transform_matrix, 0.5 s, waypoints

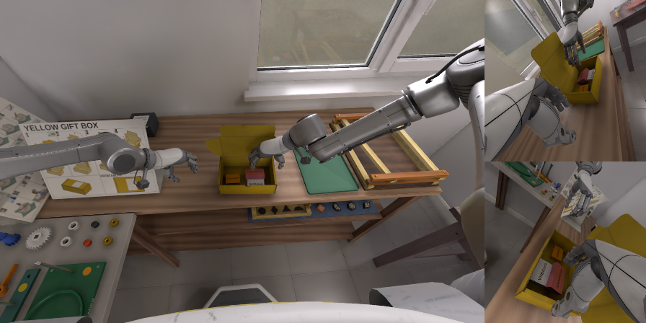R 573 -134 111, 8 -2 -100, 22 98 0, 86, tips 10 0 134, 25 102 135, 7 102 135, -11 103 131. L 542 168 133, 8 -11 -99, -57 81 -14, 49, tips 13 -18 134, 25 -83 135, 7 -83 135, -11 -84 131. Base. Camera 133 -4 702, 62 -5 -78, -8 -100 0
right matrix: -0.973 0.216 0.085 0.573 0.215 0.976 -0.021 -0.134 -0.087 -0.002 -0.996 0.111; gripper: 0.086; thumb: 0.010 0.000 0.134; index: 0.025 0.102 0.135; middle: 0.007 0.102 0.135; ring: -0.011 0.103 0.131
left matrix: -0.815 -0.574 0.078 0.542 -0.579 0.807 -0.114 0.168 0.002 -0.138 -0.990 0.133; gripper: 0.049; thumb: 0.013 -0.018 0.134; index: 0.025 -0.083 0.135; middle: 0.007 -0.083 0.135; ring: -0.011 -0.084 0.131
base: 0.000 0.000 0.000

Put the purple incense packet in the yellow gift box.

right matrix: -0.838 0.541 0.071 0.556 0.539 0.841 -0.048 -0.233 -0.086 -0.002 -0.996 0.111; gripper: 0.082; thumb: 0.010 0.004 0.134; index: 0.025 0.100 0.136; middle: 0.007 0.101 0.135; ring: -0.011 0.101 0.131
left matrix: -0.815 -0.574 0.079 0.542 -0.579 0.808 -0.112 0.167 0.001 -0.137 -0.991 0.134; thumb: 0.013 -0.019 0.134; ring: -0.011 -0.083 0.131
